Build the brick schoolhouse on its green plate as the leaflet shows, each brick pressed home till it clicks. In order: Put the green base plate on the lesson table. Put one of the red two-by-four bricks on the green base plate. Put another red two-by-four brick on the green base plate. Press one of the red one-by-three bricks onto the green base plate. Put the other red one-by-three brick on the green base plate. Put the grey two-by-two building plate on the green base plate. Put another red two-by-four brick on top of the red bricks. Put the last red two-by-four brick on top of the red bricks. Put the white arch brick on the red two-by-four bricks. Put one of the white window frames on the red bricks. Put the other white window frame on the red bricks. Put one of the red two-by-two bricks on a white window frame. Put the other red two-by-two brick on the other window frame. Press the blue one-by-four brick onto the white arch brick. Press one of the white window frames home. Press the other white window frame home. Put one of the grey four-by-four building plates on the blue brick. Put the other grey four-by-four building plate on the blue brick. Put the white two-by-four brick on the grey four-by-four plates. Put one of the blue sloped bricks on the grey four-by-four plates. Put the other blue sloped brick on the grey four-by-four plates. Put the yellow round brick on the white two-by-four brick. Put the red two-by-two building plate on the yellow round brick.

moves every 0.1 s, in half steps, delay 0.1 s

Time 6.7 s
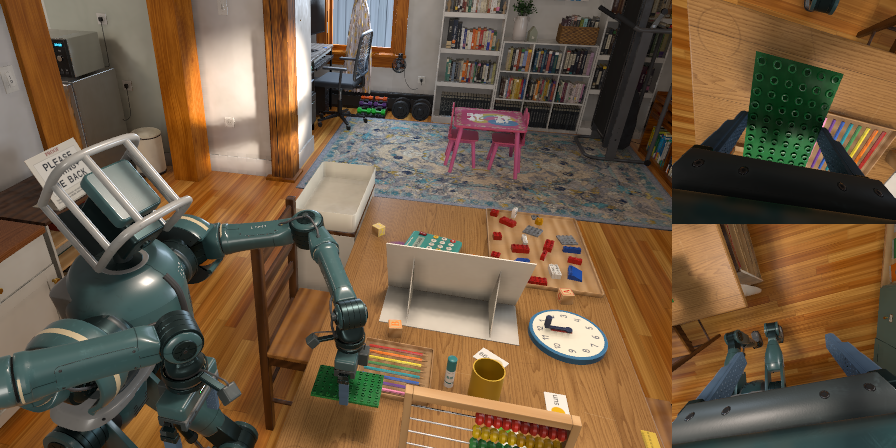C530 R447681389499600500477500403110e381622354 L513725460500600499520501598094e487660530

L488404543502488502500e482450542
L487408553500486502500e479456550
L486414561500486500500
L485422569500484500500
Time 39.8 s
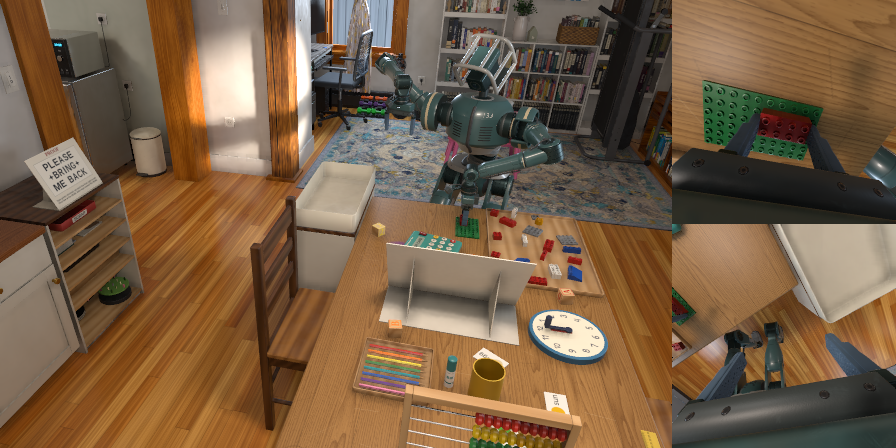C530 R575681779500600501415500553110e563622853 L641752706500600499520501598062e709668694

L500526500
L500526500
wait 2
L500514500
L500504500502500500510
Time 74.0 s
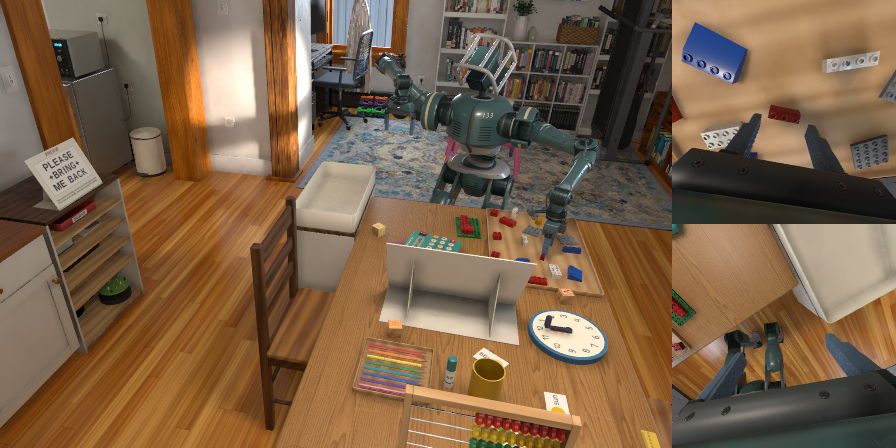C530 R575681779500600501415500553110e563622853 L703745641500600500556500583061e746670699

L500532500
L500532500
L500522500
L500512500500500500474
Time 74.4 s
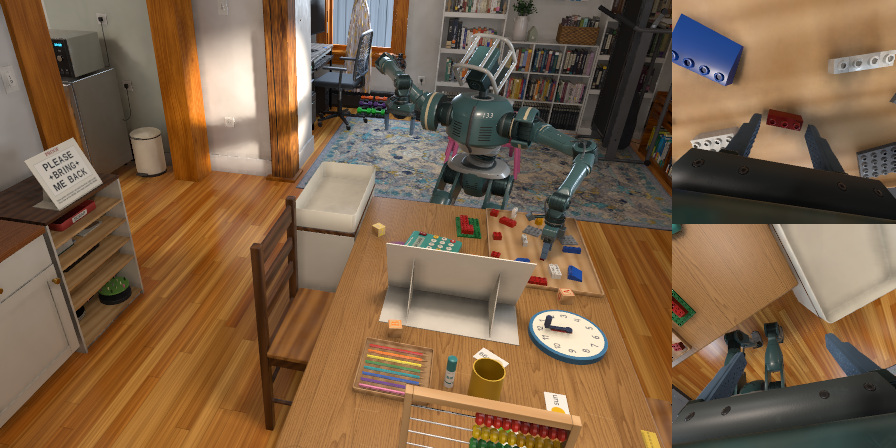C530 R575681779500600501415500553110e563622853 L703750641500600500555500583061e745672699

hold
L500498500
hold
hold
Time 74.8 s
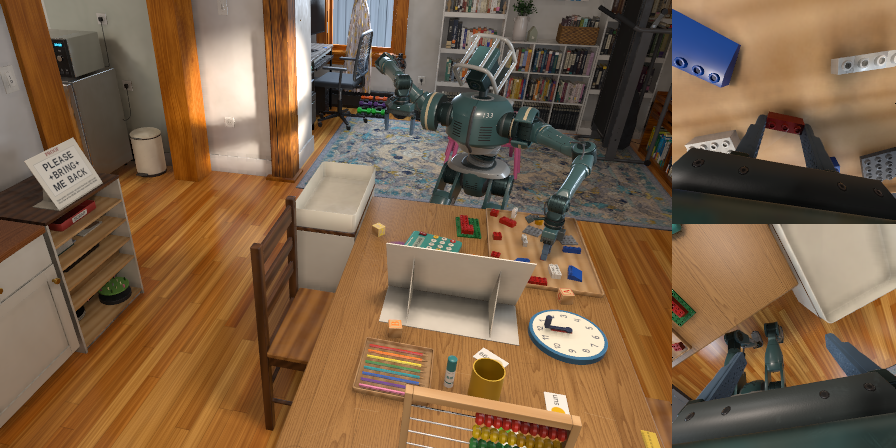C530 R575681779500600501415500553110e563622853 L703752641500600500555500583047e744673699

hold
L498480500
L497460504
L486446516500496500500
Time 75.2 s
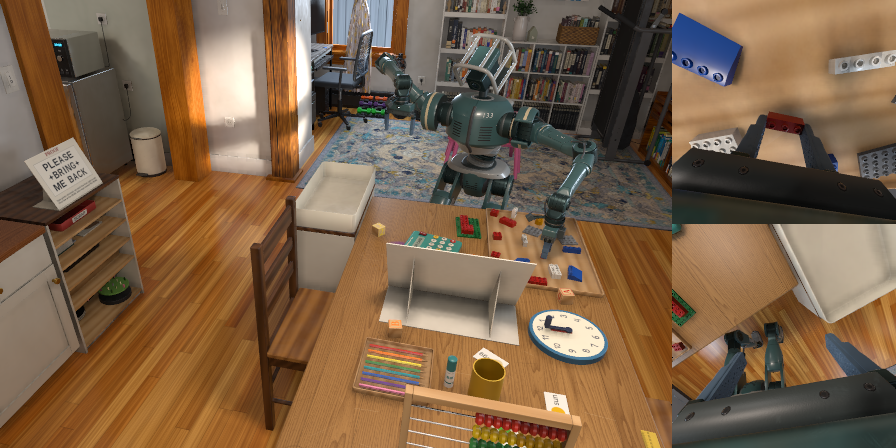C530 R575681779500600501415500553110e563622853 L703749641500600500555500583046e745672699

L471444534500492500500
L454454556500490500500e515474508
L440472573500488500500e507478505
L435488580500484500500e502486502
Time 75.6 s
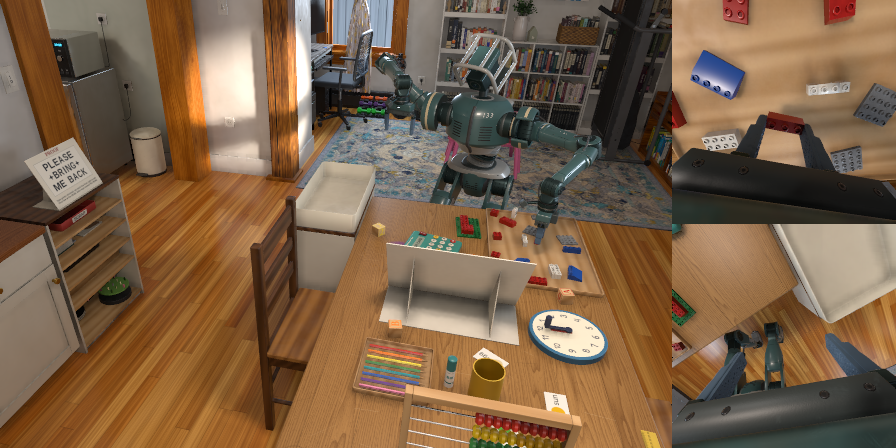C530 R575681779500600501415500553110e563622853 L695738651500600500550500586046e748667701

L433496582502484500500e490490497
L433498582502484500500
L432500584500484500500
L433500582500484500500
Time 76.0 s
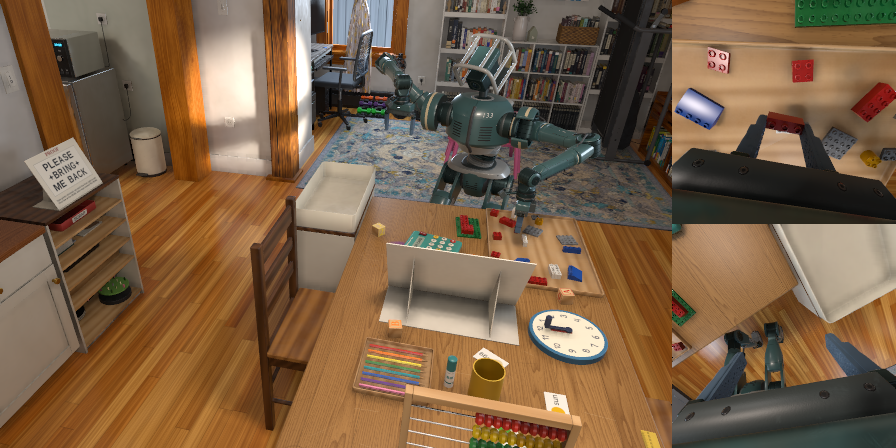C530 R575681779500600501415500553110e563622853 L680737668501600500540500592046e747664700

L433500582502486502500
L433502582502486502500
L433506580500484500500e444488484
L433510580500484500500
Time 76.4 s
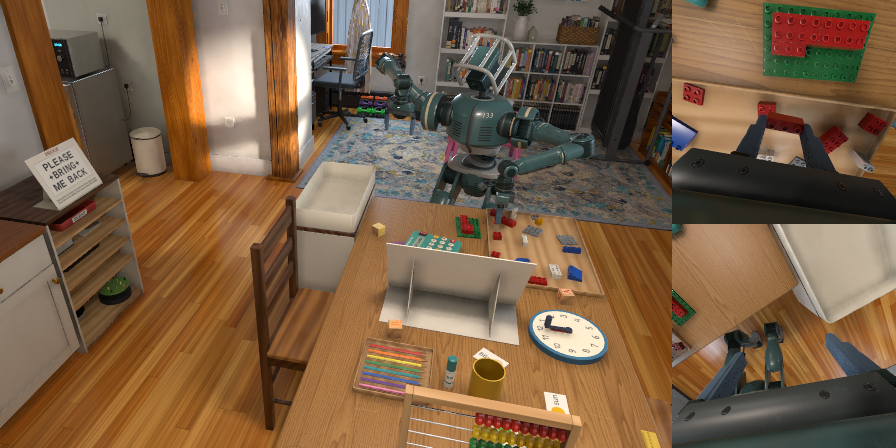C530 R575681779500600501415500553110e563622853 L666738686500600500529500596046e739664697

L435514578500484500500
L442518571500486500500
L452518560502490500500
L466516542502492502500
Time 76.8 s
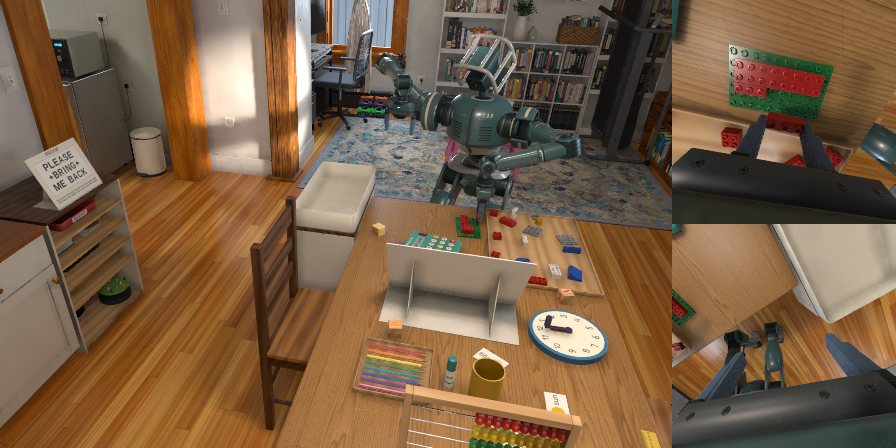C530 R575681779500600501415500553110e563622853 L652741702501600500519500598046e725663694

L478512527500494502500
L488508515
L495506505
hold
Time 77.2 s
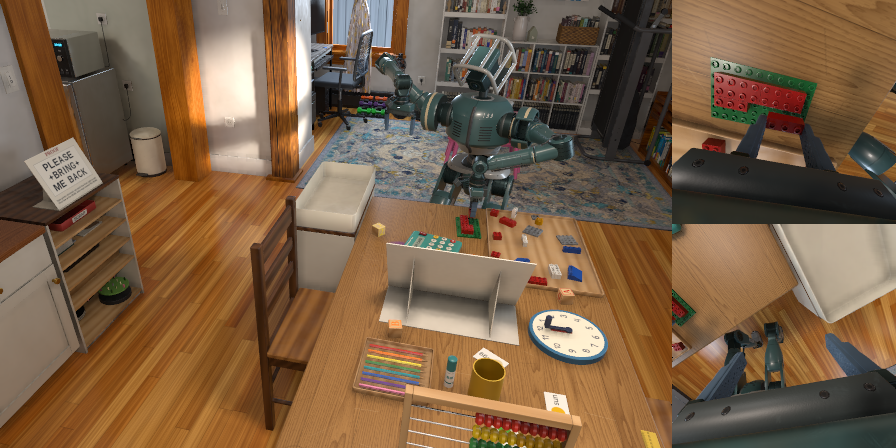C530 R575681779500600501415500553110e563622853 L648743708500600500516500599046e718665694

hold
hold
L500502500
hold
hold
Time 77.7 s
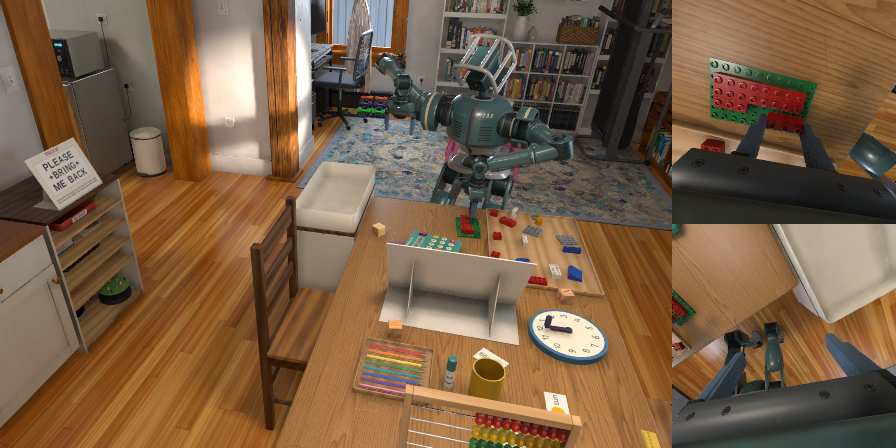C530 R575681779500600501415500553110e563622853 L648744708500600500516500599046e718665694

hold
L500506498
L503514496
L502520498
L502522500
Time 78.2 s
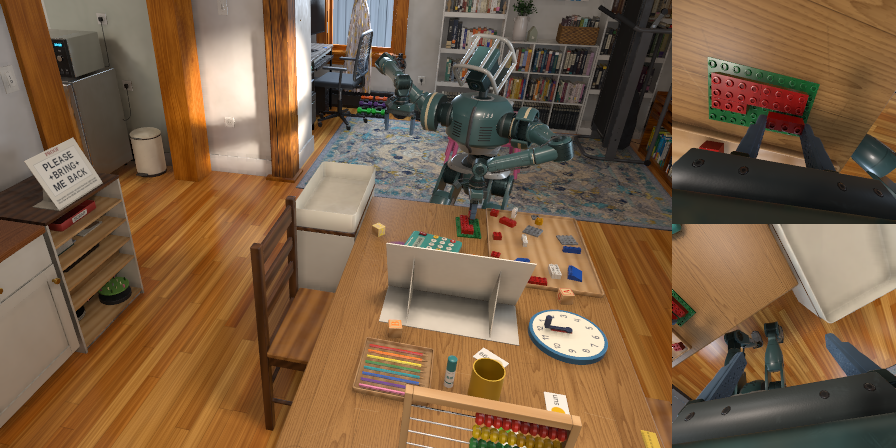C530 R575681779500600501415500553110e563622853 L648746707500600500516500599046e718666693

L498520500
L496518499
L498514502
L500510502
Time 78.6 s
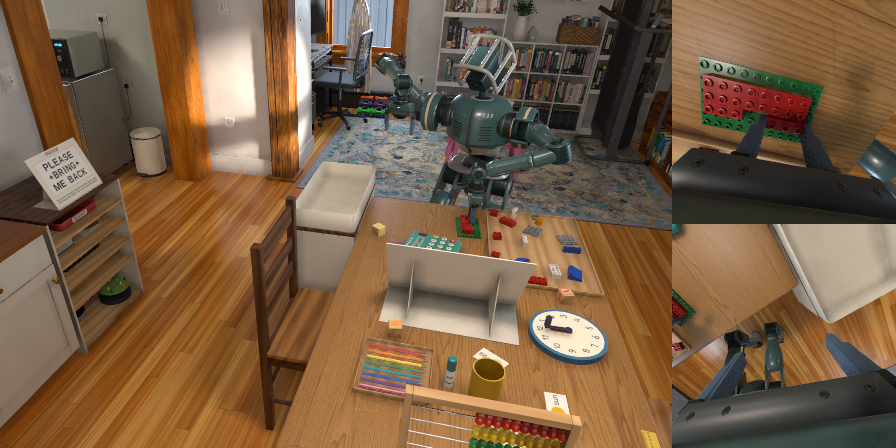C530 R575681779500600501415500553110e563622853 L648750707500600500516500599046e717668693

L500504500
hold
hold
L500502500
hold
hold
L500504500
hold
L500504500
hold
hold
L500506500
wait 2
L500516500e490500501
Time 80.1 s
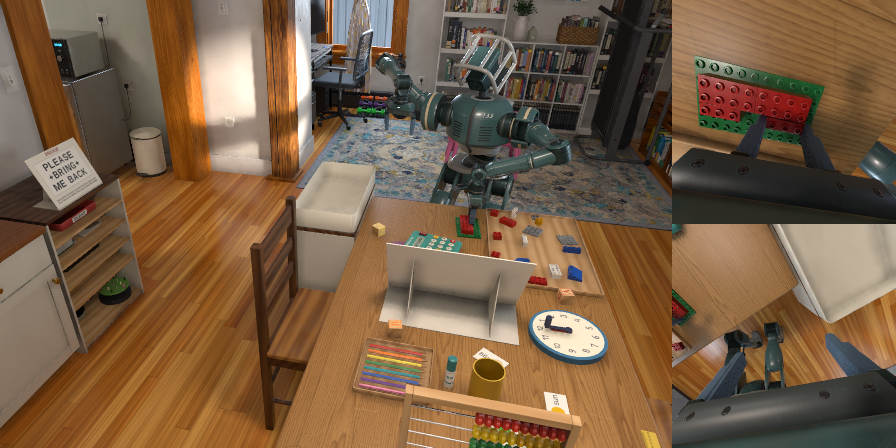C530 R575681779500600501415500553110e563622853 L648751707500600500516500599046e717669693

L500526500
L500524500
L500526500
hold
hold
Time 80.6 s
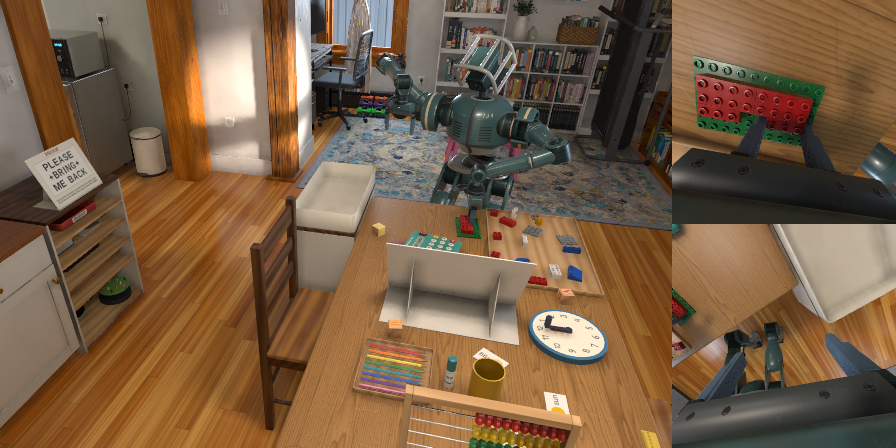C530 R575681779500600501415500553110e563622853 L648752707500600500516500599046e716668693

hold
L500514500
L500502500500500500510
L500500500500500500509
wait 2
